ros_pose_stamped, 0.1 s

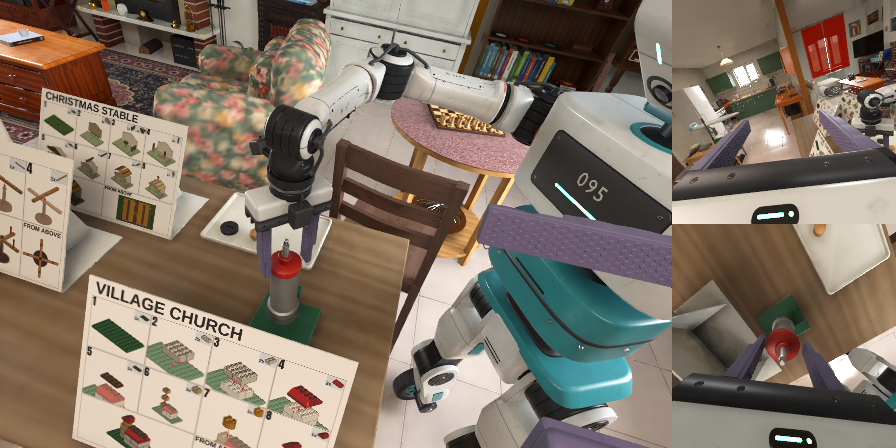R 545 -121 233, 0 0 -100, -94 -35 0, 70. L 494 238 609, 88 -47 -7, -47 -86 -19, 128. Base. Camera 610 307 727, -24 -70 -67, -97 21 13
right_pose: {position: {x: 0.5454, y: -0.1205, z: 0.2332}, orientation: {x: 0.823, y: -0.568, z: 0.000, w: 0.000}}
right_gripper: {position: 0.0697}
left_pose: {position: {x: 0.4936, y: 0.2383, z: 0.6085}, orientation: {x: 0.689, y: -0.244, z: 0.675, w: 0.100}}
left_gripper: {position: 0.1280}
base: {forward: 0.0000, left: 0.0000, turn_left: 0.000}

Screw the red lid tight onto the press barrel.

right_pose: {position: {x: 0.5456, y: -0.1208, z: 0.2333}, orientation: {x: 0.933, y: -0.360, z: 0.000, w: 0.000}}
